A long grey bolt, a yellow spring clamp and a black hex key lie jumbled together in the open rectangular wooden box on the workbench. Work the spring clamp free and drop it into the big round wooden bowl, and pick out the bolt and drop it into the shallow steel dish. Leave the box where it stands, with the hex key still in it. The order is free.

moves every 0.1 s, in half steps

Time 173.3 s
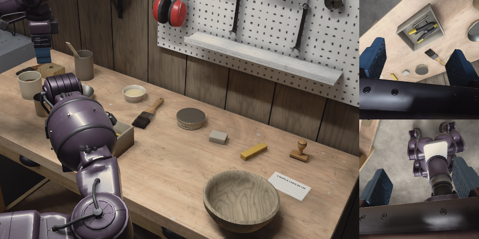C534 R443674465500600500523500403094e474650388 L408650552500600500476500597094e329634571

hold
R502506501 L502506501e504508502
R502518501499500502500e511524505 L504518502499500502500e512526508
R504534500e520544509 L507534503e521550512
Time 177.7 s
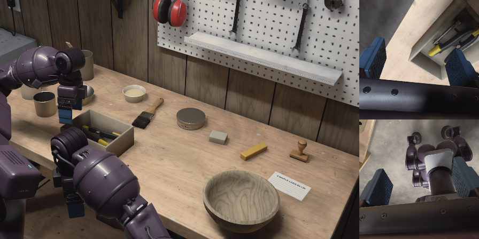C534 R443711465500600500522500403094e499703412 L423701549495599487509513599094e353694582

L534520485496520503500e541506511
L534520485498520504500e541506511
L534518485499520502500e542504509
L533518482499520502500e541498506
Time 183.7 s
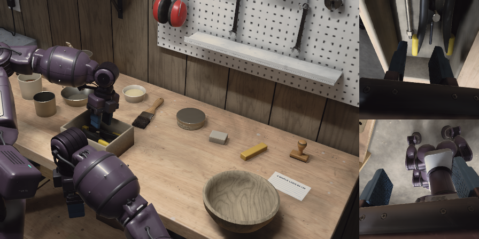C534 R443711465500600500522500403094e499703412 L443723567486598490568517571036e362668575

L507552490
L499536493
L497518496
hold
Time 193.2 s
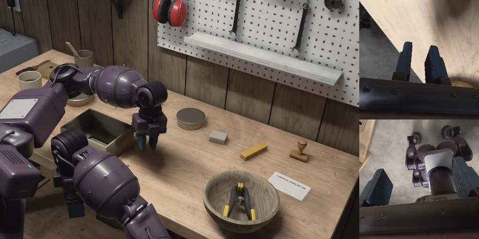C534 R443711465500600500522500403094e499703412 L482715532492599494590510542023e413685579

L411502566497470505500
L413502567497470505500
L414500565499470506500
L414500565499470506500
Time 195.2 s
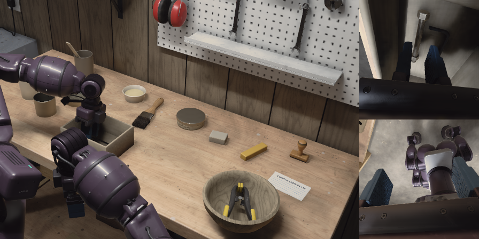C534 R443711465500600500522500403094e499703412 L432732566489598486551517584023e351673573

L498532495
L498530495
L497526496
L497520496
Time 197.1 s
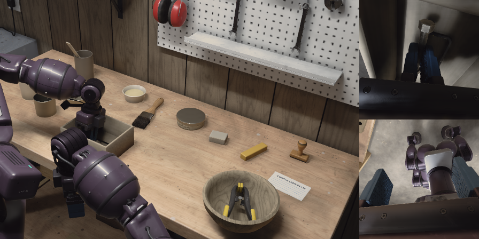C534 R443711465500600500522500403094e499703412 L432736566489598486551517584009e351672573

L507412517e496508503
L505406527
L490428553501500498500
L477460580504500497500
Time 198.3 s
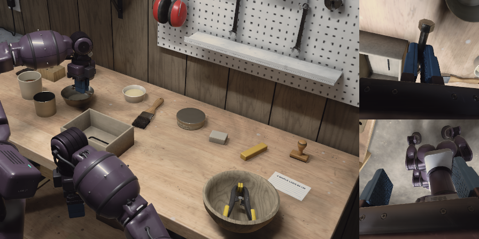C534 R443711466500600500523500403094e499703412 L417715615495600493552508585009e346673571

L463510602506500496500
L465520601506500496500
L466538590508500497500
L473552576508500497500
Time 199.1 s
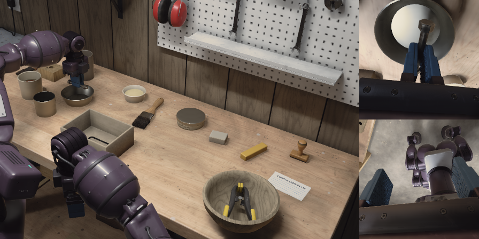C534 R443711466500600500522500403094e499703412 L407727643500600499552501585009e353676575

hold
L500500500
L500502500
L498514499
L497528496
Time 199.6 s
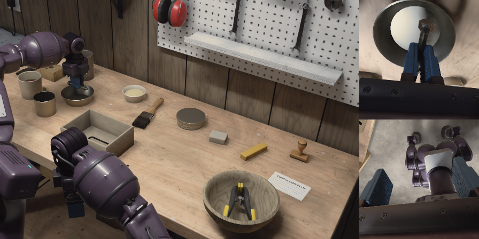C534 R443711465500600500522500403094e499703412 L407729643500600500552500585009e353676575

L496542494
L495550491e491510500
L494544493
L497532496500500500523
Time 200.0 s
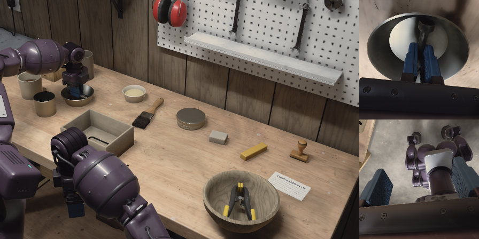C534 R443711466500600500522500403094e499703412 L406738641500600500552500585009e352678575

L499516497
hold
hold
hold
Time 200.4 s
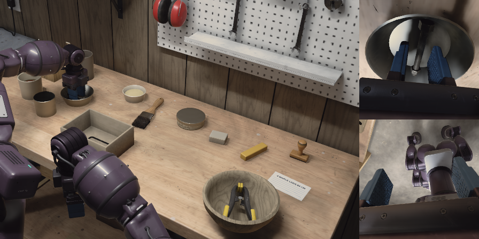C534 R443711465500600500522500403094e499703412 L406739641500600500552500585032e352678575

hold
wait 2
L500482500
L500458500
L498430495
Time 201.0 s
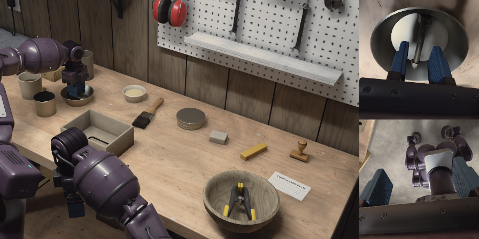C534 R443711465500600500522500403094e499703412 L406734641500600500552500585032e351677575

L494412484
L489408466
L487418452
L488440455e466492479
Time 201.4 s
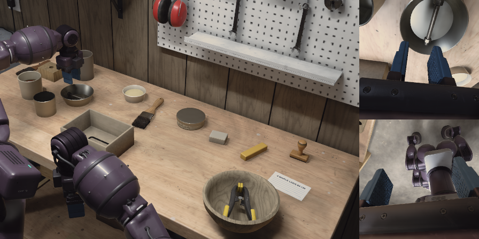C534 R443711465500600500522500403094e499703412 L404715633500600500552500585032e346673571

L493462468
L499482484
L499494493
hold
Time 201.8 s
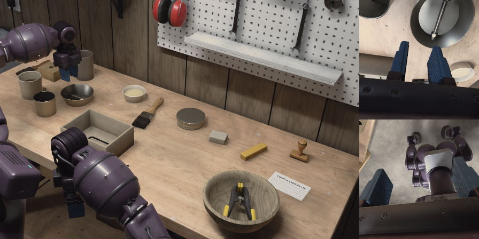C534 R443711465500600500522500403094e499703412 L403712630500600500552500585032e342673569

hold
hold
hold
hold
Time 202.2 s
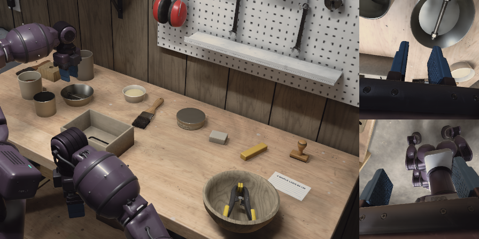C534 R443711465500600500522500403094e499703412 L403712630500600500552500585032e342673569

hold
hold
hold
hold
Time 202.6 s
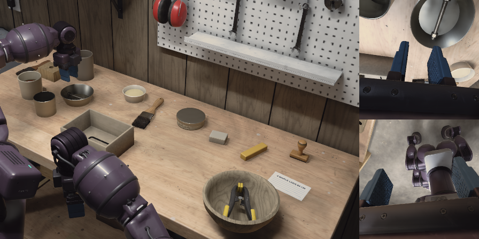C534 R443711465500600500522500403094e499703412 L403712630500600500552500585032e342673569

done
